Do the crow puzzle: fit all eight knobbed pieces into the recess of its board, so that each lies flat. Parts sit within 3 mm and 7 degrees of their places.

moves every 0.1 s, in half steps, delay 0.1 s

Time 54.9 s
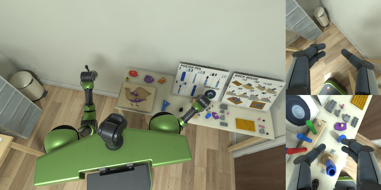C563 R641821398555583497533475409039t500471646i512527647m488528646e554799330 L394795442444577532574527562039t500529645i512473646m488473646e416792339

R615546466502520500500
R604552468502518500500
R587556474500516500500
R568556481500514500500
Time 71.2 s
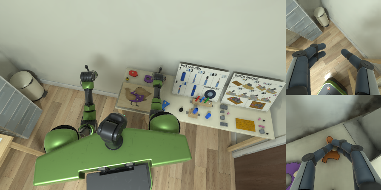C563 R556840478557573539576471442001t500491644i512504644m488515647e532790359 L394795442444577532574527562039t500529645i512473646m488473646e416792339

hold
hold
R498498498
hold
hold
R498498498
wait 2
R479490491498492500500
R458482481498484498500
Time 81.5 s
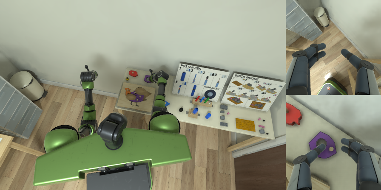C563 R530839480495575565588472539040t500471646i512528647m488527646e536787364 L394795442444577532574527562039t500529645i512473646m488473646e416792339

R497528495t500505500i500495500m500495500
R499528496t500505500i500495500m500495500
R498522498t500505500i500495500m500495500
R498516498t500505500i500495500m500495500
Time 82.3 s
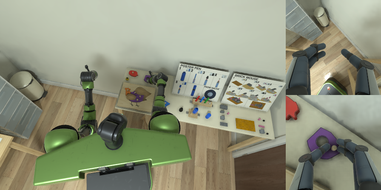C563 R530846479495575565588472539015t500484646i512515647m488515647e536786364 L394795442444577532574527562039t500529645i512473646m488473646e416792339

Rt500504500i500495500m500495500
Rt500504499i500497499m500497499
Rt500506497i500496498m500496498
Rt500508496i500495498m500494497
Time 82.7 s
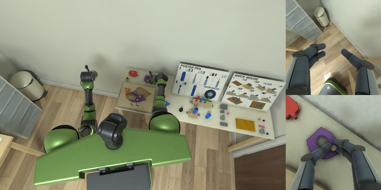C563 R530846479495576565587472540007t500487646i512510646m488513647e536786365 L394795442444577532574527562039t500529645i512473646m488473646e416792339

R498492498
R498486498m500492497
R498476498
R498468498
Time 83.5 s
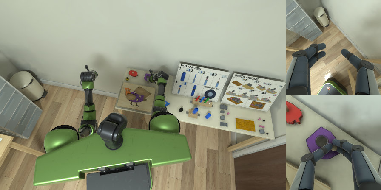C563 R530840479495576565587472540003t500490644i512506645m488513646e536787364 L394795442444577532574527562039t500529645i512473646m488473646e417792339

hold
hold
hold
R509486483500508500500 L491506480
R518472464500518500500 L482512461500502500500
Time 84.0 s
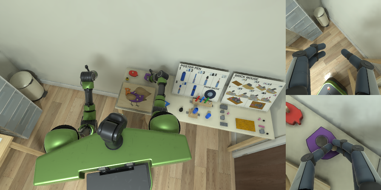C563 R530839479495576565588472539003t500490644i512506645m488513646e536787364 L394795442444577532574527562039t500529645i512473646m488473646e416792339

R534460439500530500500 L472522435500504500500
R545452420500538500500 L463528415
R554452407500544500500 L457536400500504500500
R558456402500546500500 L453538393500504500500
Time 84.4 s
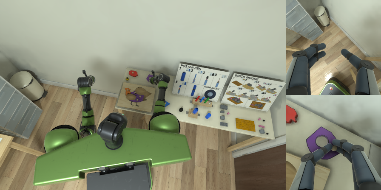C563 R536833469506576565593472524003t500490644i512506645m488513646e535793354 L389800432445577534575527561039t500529645i512473646m488473646e415796330

R563464399500548500500 L453540389500506500500
R563470397500548500500 L453542389500506500500
R564474395500548500500 L453542387500506500500
R566478393500548500500 L451542387500506500500
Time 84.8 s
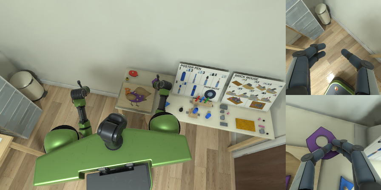C563 R547827452524576561596473497003t500490644i512506645m488513646e534800337 L381807413446577536577527558039t500529645i512473646m488473646e414802313

R566482393500550500500t500505499m500491497 L451542387
R566484395500550500500 L451542387498504500500
R566486395500550500500 L453542387498504500500
R568488395500548500500 L453540387500506502500
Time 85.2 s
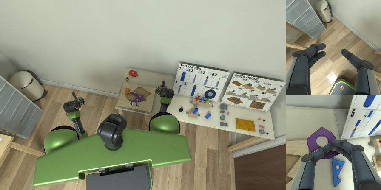C563 R559824433540576551591473470003t500489645i512506645m488513646e532804322 L373814394448577537579527555039t500529645i512473646m488473646e418805294

R568490395500548500500 L453540389500506502500
R568492395500548500500t500506498i500499500m500490497 L455540391
R568492395500548500500 L459536402500504500500
R568494395498548500500 L463532413
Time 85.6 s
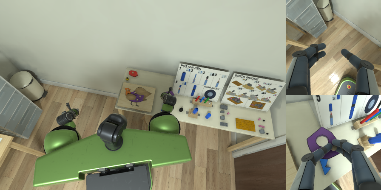C563 R571822415552576538579474445003t500489645i512506645m488513647e529805310 L364821375449576539581527552039t500529645i512473646m488473646e426804281

R568494395498548498500 L471526430498502500500
R568496395498550498500t500505498m500492497 L478520448498502500500
R568498395500550500500t500504499i500501501 L487512468
R568500395500550500500t500503499i500502501m500493497
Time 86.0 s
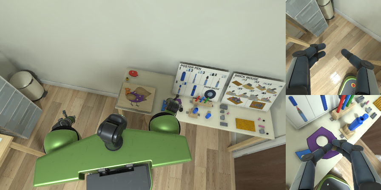C563 R582822397561577522561473425003t500489645i512505645m488512647e524805300 L360825364450577540582527551039t500529645i512473646m488473646e433803277

R568500395500548500500
R570500396498548498500t500503499i500502500m500495498
R570502394498548500500
R570504396498548500500t500503499i500502500
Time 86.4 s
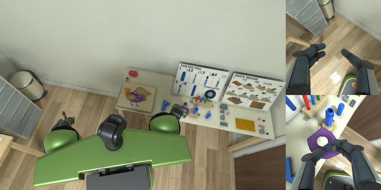C563 R594822379564577504537473411005t500488646i512507645m488512647e519804295 L359826363450577540582527551039t500529645i512473646m488473646e434803277

R570508396500548500500i500501500m500494498
R569510398500548498500t500505498i500499500
R564512403500546498500m500493497
R557514412498542500500t500506497i500498499
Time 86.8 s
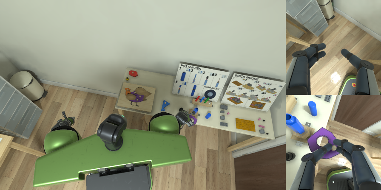C563 R606823361562577486511474404005t500488646i512508645m488512647e515803295 L359826363450577540582527551039t500529645i512473646m488473646e434803277

R546516428498534500500m500492497
R537514447498526500500t500505498i500499500
R523510469t500506498i500498500m500491497
Rt500507498
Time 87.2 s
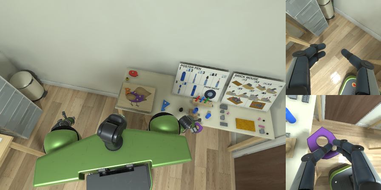C563 R613826349558577474492473404003t500489645i512506645m488512647e513803297 L359826363450577540582527551039t500529645i512473646m488473646e434803277

Rt500507497i500498499
Rt500506498
Rt500504498i500501500m500492497
Rt500503499i500502501m500493497
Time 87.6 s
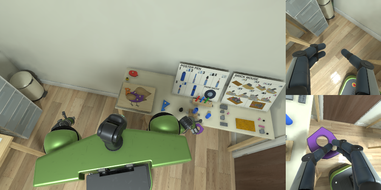C563 R614826348558577472491473404002t500490645i512504644m488513647e514803298 L359826363450577540582527551039t500529645i512473646m488473646e434803277

hold
hold
R500500500m500493497
L500500500
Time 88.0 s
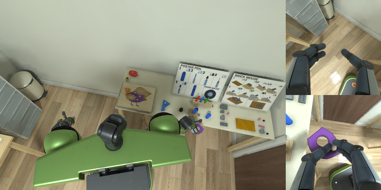C563 R614826348558577472491473404004t500489646i512506645m488512646e514803298 L359826363450577540582527551039t500529645i512473646m488473646e434803277

hold
hold
B501502499
B504506498
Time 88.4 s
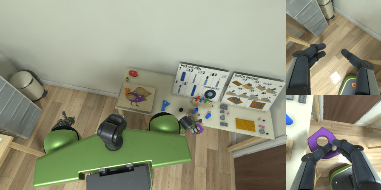C563 R614826348558577472491473404004t500489646i512506645m488512646e514803298 L359826363450577540582527551039t500529645i512473646m488473646e434803277

B508513496
L496502499500500500500 B512520493
B516527490
B520533488
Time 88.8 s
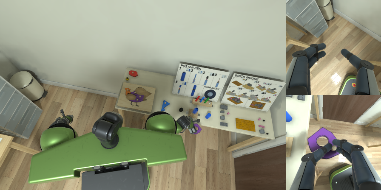C563 R609827348557577472489473404004t500489646i512506645m488512646e508803300 L354826368450577541583527549039t500529645i512473646m488473646e429803280

B523538487
B526543485
B529548483
B532552481
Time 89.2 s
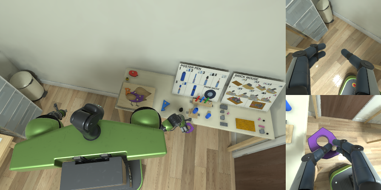C563 R593827350556577469485473405004t500489646i512506645m488512646e492803305 L339826380452577543585527546039t500529645i512473646m488473646e411803289

B534555480
B536557479
B537559479
B538561479
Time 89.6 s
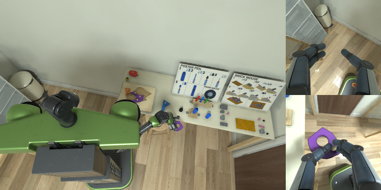C563 R570826354554577466479473406004t500489646i512506645m488512646e468803315 L319826400455577546587527541039t500529645i512473646m488473646e387803303

B538561478
B538560478
B537559479
B535557480
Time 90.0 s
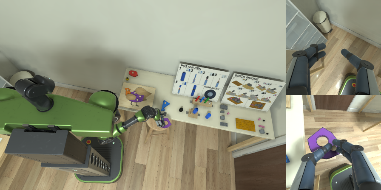C563 R546826360552577462473473408004t500489646i512506645m488512646e441803328 L298826422458577548590527535039t500529645i512473646m488473646e360803321

B533554480
L502498498 B531551481
B529547483
B526542485
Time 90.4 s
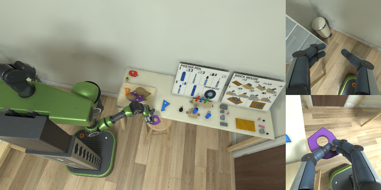C563 R526826367550577459468473409004t500489646i512506645m488512646e419803341 L282826443461577551592527529039t500529645i512473646m488473646e337803339

B522536487
B518530489
B515524492
B511518494
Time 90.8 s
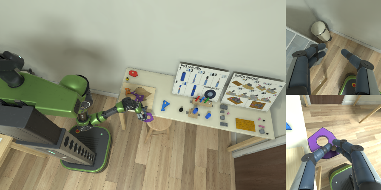C563 R513826372548577457464473411004t500489646i512506645m488512646e404803350 L272826457463577552593527526039t500529645i512473646m488473646e322803352

B507511496
B503505498
B506504499
B514507498
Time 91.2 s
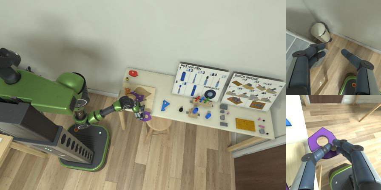C563 R509826373548577457464473411004t500489646i512506645m488512646e399803354 L269826461463577553593527525039t500529645i512473646m488473646e317803356

B525512496
B535517495
B544521494
B550525493
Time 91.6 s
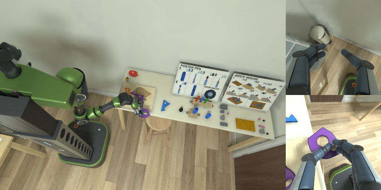C563 R506827383547577457463473411004t500489646i512506645m488512646e395803364 L267826474464576553593527524039t500529645i512473646m488473646e313803367

B555527492
B558528491
B559528491
B558528491
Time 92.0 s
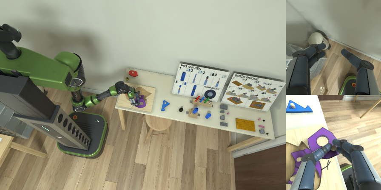C563 R498826405546577455460473412004t500489646i512506645m488512646e387803387 L261826502465577554594527522039t500529645i512473646m488473646e306803393

B555527492
B550525493
B543522494
R501500494 B536518495
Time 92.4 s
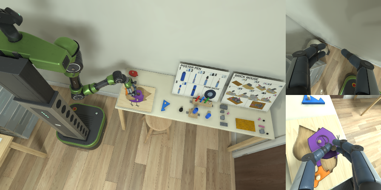C563 R491826427545577454458473413004t500489646i512506645m488512646e380803412 L257826529467577555594527519039t500529645i512473646m488473646e298803419

B527513496
B516508497
hold
hold
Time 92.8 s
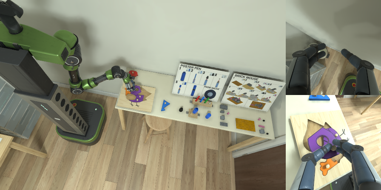C563 R488826436544577453457472414004t500489646i512506645m488512646e376803424 L255826541467577555594527518039t500529645i512473646m488473646e295803433

hold
hold
hold
hold
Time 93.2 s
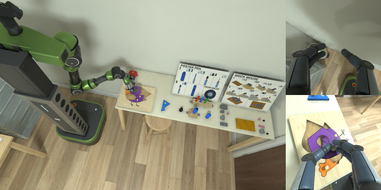C563 R488827435544577454457473414004t500489646i512506645m488512646e376803424 L255826540467577555594527518039t500529645i512473646m488473646e295803433

hold
hold
R502500498500502500500
R509500508500510500500t500505498m500494498
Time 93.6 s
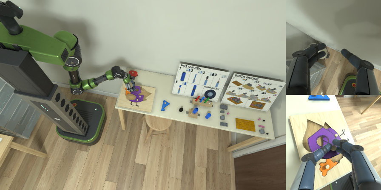C563 R488826435544577454457473414004t500489646i512506645m488512646e376803424 L255826540467577555594527518039t500529645i512473646m488473646e295803433

R519500521498520498500
R529504533496530497500
R536508538496538497500
R536518538497542495500
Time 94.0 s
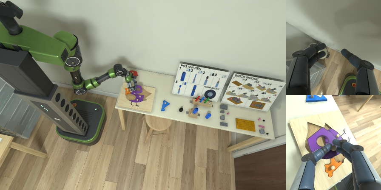C563 R491827439539576447447472420004t500489645i512506645m488512646e382804425 L255826540467577555594527518039t500529645i512473646m488473646e295803433

R533528536497544495500
R524536528497540495500
R515538519496536497500
R509538509496526497500
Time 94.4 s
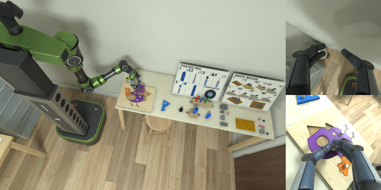C563 R497832444526574437428471437004t500489645i512506645m488512646e394805429 L255826540467577555594527518039t500529645i512473646m488473646e295803433

R503538505498516498500
R502536502
R500532500500504500500
hold
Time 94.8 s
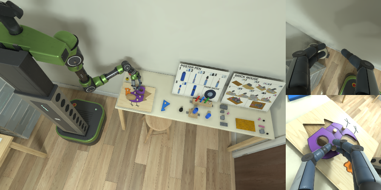C563 R497839446520573434422471444004t500489645i512506645m488512646e398805431 L255826540467577555594527518039t500529645i512473646m488473646e295803433

R498510498500500500500
hold
hold
hold
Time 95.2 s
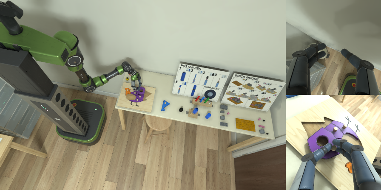C563 R497841445520573434422471445004t500489645i512506645m488512646e398805431 L255826540467577555594527518039t500529645i512473646m488473646e295803433

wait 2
R500500500500502500500
R500502500500504502500
R500504502
R498508500
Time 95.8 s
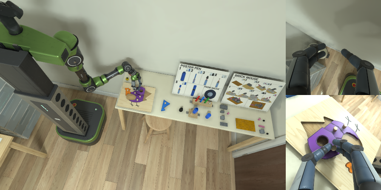C563 R497841446518573434421470446004t500489645i512506645m488512646e398805431 L255826540467577555594527518039t500529645i512473646m488473646e295803433

R498510500
R498512498
R498510498
R498508498
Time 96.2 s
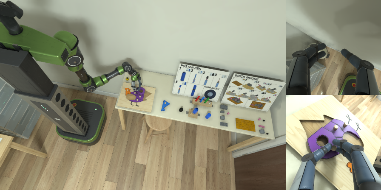C563 R497843446518573434421470446004t500489645i512506645m488512646e398805432 L255826540467577555594527518039t500529645i512473646m488473646e295803433

R498506498
hold
R498504498
R500504498t500505498m500492498
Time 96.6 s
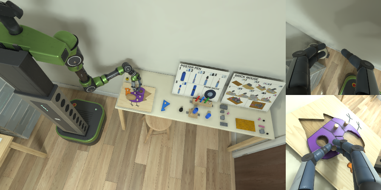C563 R497844446518573434421470446003t500489645i512506645m488513647e398805432 L255826540467577555594527518039t500529645i512473646m488473646e295803433

hold
Rm500492497
Rm500493497
hold
Rt500504499m500493498
Rm500492497
Rt500505498
hold
Rt500502499m500496499
R498500500500504500500t500499500m500500501
Rt500498500i500502500m500502500
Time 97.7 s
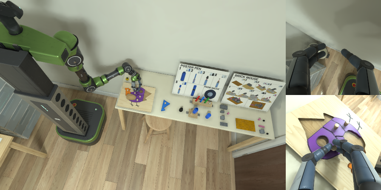C563 R497845446518573434421470446003t500489645i512506645m488513647e398805432 L255826540467577555594527518039t500529645i512473646m488473646e295803433

Rt500497500i500503500m500503500
R500492498t500496500i500505500m500504499
R498476500500498500500t500491500i500510501m500507500
R493462507502492500500t500484500i500518501m500514500
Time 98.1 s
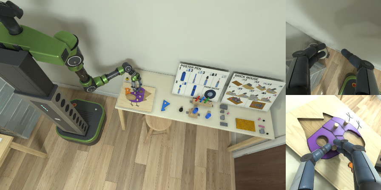C563 R497845446517573433420470448009t500486645i512509645m488516647e399805432 L255826540467577555594527518039t500529645i512473646m488473646e295803433

R480452521502486500500t500487500i500516501m500510500
R465452541504480501500
R449458565504472501500
R434472581506466501500
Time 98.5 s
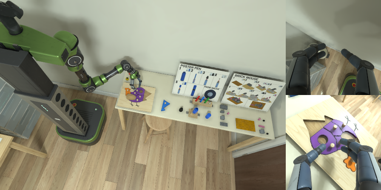C563 R495838449521573435424471442038t500472646i512525646m488527647e397805431 L255826540467577555594527518039t500529645i512473646m488473646e295803433

R428484592506462503500
R426496591506462503500i500501500
R429504590508464503500
R437512579506468503500
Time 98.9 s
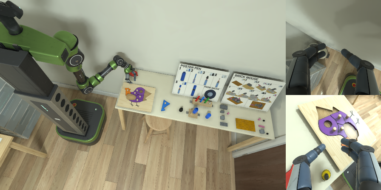C563 R484834464534575443438472426040t500471645i512527646m488528647e391805427 L255826540467577555594527518039t500529645i512473646m488473646e295803433

R447518566506472503500
R459522550503478505500
R472524534504482503500
R485518520
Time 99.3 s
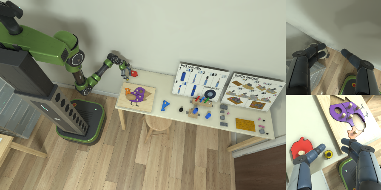C563 R474837477542577452453473416040t500471645i512528646m488528647e389805423 L255826540467577555594527518039t500529645i512473646m488473646e295803433

R492510509502494500500
hold
hold
R498500498
